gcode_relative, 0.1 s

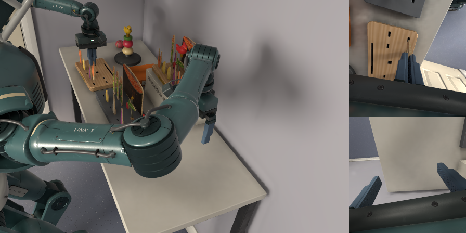R 468 -292 240, 0 0 -100, 0 100 0, 110. L 433 337 132, -1 0 -100, -100 8 1, 3. Base. Camera 15 -776 783, 49 61 -62, 82 -56 10

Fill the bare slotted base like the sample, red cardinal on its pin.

T2 G91 G1 X-0.2 Y0.3 Z-1.8 A0.0 B0.0 C0.0 S0.1
